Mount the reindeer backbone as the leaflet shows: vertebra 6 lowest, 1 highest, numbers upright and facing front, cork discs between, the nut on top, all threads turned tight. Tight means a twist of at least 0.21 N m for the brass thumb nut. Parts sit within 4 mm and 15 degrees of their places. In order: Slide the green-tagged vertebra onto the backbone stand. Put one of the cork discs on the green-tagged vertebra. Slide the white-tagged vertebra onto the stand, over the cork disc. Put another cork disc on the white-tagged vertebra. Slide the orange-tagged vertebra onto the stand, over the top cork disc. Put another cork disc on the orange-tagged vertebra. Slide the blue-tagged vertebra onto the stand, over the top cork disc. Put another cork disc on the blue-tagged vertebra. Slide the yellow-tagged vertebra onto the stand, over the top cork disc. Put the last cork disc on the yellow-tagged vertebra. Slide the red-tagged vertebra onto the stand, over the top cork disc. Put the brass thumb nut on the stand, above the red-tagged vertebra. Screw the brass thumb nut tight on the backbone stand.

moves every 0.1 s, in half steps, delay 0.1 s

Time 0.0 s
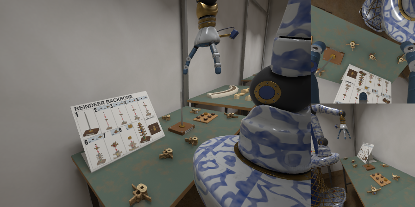C514 R547506395500600500422500438142t500418647i571541647m429541647e574433319

hold
R500494500
R500480500e500482500
R500468500e500464500
R500464500e500458502
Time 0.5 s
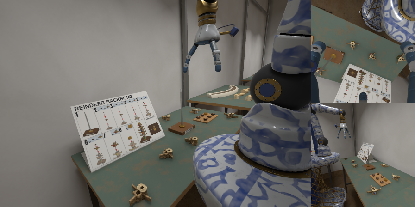C514 R547502395500600501422500438142t500418647i571541647m429541647e574429318

R500472500e500468500
R500486500e500484500
hold
hold
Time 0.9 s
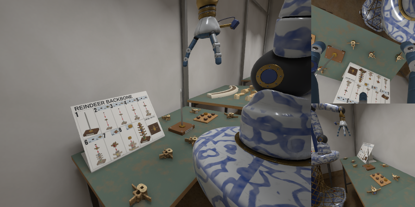C514 R547498395500600500422500438142t500418647i571541647m429541647e574425319

R482518487502504500500t500502500i498499500m502499500
R462542472502508500500t500508500i493496500m507496500
R444562457504512501500t500512500i490494500m510494500
R433576451506518501500t500511500i491495500m509495500
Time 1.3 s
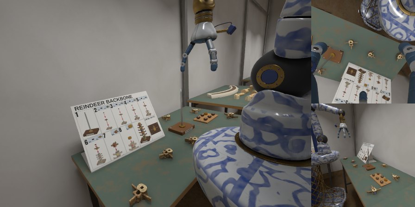C514 R540506389500600502418501442132t500426647i564537647m436537647e575425317

R428584444508522501500t500508500i491495500m509495500
R426584443510524502500t500506500i491495500m509495500
R426584443510526500500t500505500i491495500m509495500
R428584446510528500500t500505500i491495500m509495500
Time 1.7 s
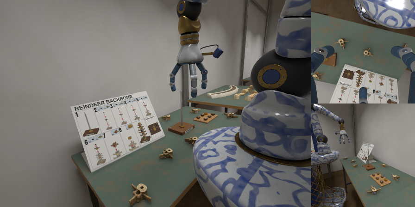C514 R524525377502600510409506458109t500435647i553531647m447531647e572425319

R428584446510530502500t500507500i491495500m509495500
R426584445510530500500t500507500i491494500m509494500
R426584445508530499500t500508500i491494500m510494500
R424584445508530499500t500508500i490494500m510494500
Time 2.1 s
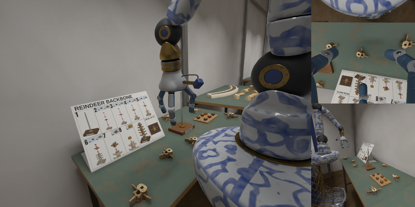C514 R509544365507598516402510481087t500444647i543525647m457524647e558424335

R422584445510528500500t500508500i490495500m510495500
R422586443510528500500t500508500i495498500m505498500
R422586443508528499500t500509500i496498500m504498500
R424584445507526497500t500504499i498499499m502499499
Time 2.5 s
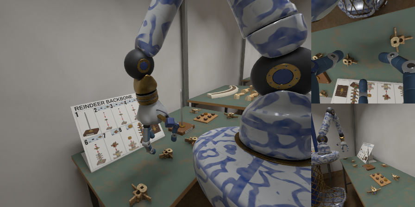C514 R492562353513597521401512503069t500454647i535520647m465520647e530435350

R424586445507522497500t500507499i488493497m512493497
R427582448506518499500t500502500i499499500m501499500
R442566458504512501500t500505500
R460546471502508500500
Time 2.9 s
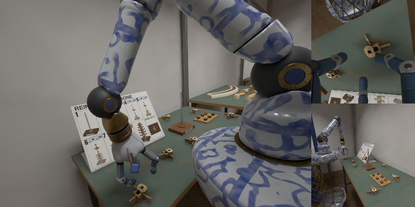C514 R478579341519596522403515517058t500459647i531518646m470518646e507451348

R480522487
R492506497
hold
hold
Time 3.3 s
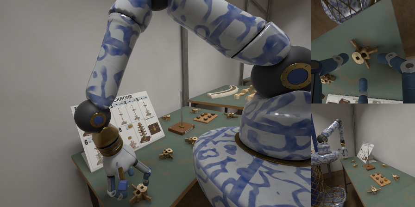C514 R475582340519596522403515519060t500461646i533519647m468519647e503455347

hold
hold
Rt500512500i502501500m509494500
hold
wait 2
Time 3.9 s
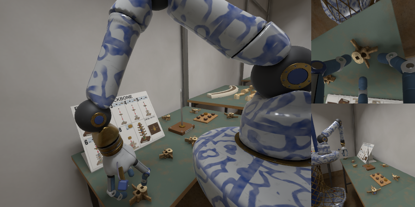C514 R475582340519596522403515519049t500472646i534520647m474514647e503454347

hold
Rm501500500
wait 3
R501518496
R501536492500502500500
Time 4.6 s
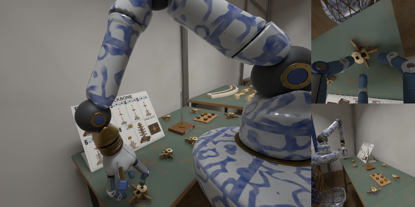C514 R475582340519596522403514519046t500473646i534520647m477513647e503455347

R501538494
R502530498
R502524498
R500522500
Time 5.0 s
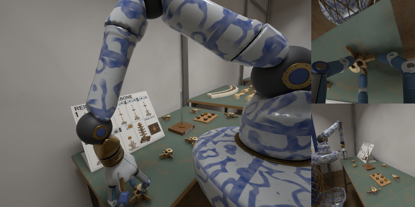C514 R475590339519596522403515520046t500473646i534520647m477513647e499460345

R500520500
R500516500
R502510502
R503504505
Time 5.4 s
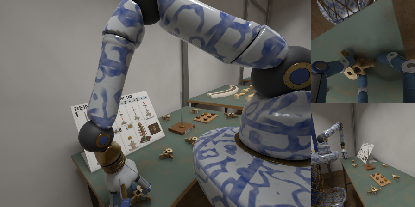C514 R475594338519596522403515520046t500473646i534520647m477513647e497463345

hold
R502502502500500500500
hold
Ri501501501
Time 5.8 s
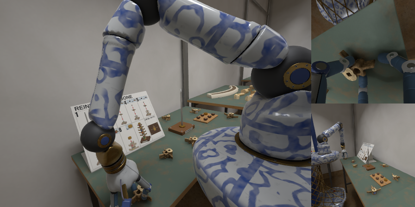C514 R475594339518596521403514520046t500473646i534519646m477513647e497462345

Rt500508500m508496500
hold
Rt500506500i501502501m507496500
Rt500505500m507495499
Rt500507499i502503501m509492497
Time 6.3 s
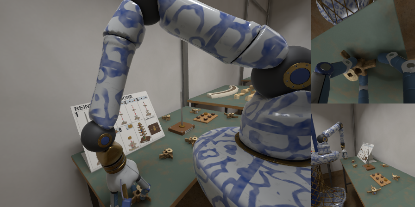C514 R475594339518596521403514520039t500479647i534519647m482512648e497462345

Rt500508499m510490496
Rt500509497m511488493
Rt500510495i501503500m511487493
Rt500511494m510487493
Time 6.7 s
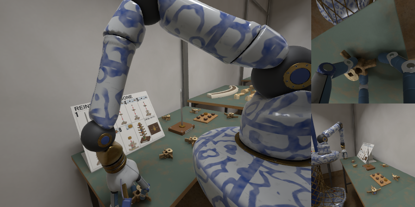C514 R475594339518596521403514520037t500480648i534520647m483511648e497462345

hold
hold
hold
R501476504
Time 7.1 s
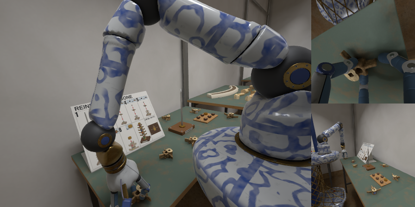C514 R475594339518596521403514519037t500480647i534520646m484511648e497462345

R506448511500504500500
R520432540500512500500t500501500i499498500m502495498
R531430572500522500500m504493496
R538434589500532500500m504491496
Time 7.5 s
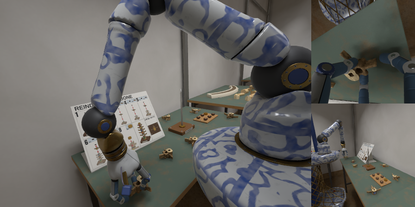C514 R478583345519596520404514525039t500480647i535521647m483512648e507452351

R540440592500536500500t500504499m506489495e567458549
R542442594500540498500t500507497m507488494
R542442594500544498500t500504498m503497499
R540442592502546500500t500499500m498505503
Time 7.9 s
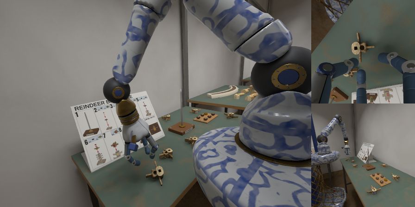C514 R487570366524596514415514552029t500484646i534520647m489501643e522443360

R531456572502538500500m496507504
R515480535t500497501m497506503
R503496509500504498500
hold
